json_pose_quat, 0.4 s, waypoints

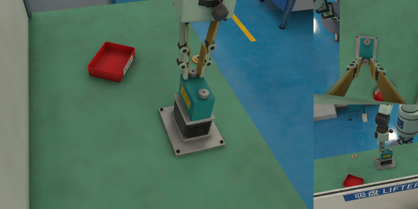R 593 403 203, 0 0 -100, 31 95 0, 32. Base. Camera 102 818 732, 58 -36 -73, -50 -87 3
{"arm": {"position": [0.593, 0.403, 0.203], "rotation": [0.002, -0.157, -0.988, 0.000], "gripper": 0.032}, "base": [0.000, 0.000, 0.000]}

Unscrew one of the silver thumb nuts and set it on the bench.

{"arm": {"position": [0.593, 0.403, 0.202], "rotation": [0.000, -0.462, -0.887, 0.003]}}
